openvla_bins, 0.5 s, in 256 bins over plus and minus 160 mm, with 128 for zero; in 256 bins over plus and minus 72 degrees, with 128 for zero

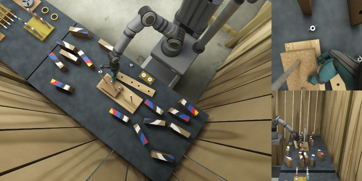R -159 -65 1270, -4 94 33, -1 -34 94, 43, tips 12 10 105, 17 66 106, 4 66 105. Base. Camera 1296, 0 -19 -98

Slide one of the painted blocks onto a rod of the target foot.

138 112 122 131 125 124 177 128 129 128 128 128 128 127 129 128 128 128 128
